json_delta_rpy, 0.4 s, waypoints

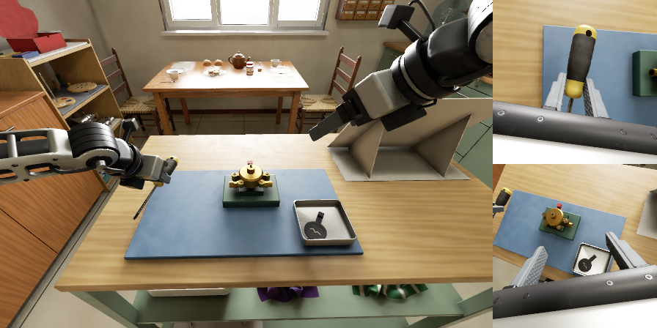R 420 -198 299, 56 26 -79, 42 -91 0, 90. L 521 179 107, 50 -16 -85, -27 -96 2, 27. Base. Head -6 40. Camera 124 -8 476, 76 -8 -65, -10 -100 0

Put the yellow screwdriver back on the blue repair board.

{"right": {"position": {"x": -0.1, "y": 0.1, "z": -0.2}, "rotation": {"roll": 0.1, "pitch": 0.0, "yaw": 0.0}}, "left": {"position": {"x": 6.1, "y": 14.0, "z": -60.3}, "rotation": {"roll": 0.9, "pitch": -0.8, "yaw": 10.4}, "grip": 0.00}, "head": {"pan": -0.1, "tilt": 0.0}}
